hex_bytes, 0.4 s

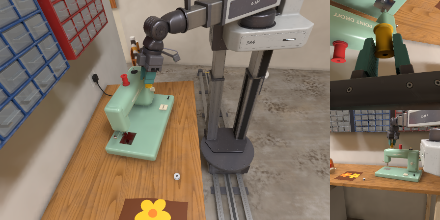R -109 387 606, -31 94 -17, 48 -1 -88, 25. Camera 707, -7 68 73, 99 10 0

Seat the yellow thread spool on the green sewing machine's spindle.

8B23487C389A7FF9CCFFF
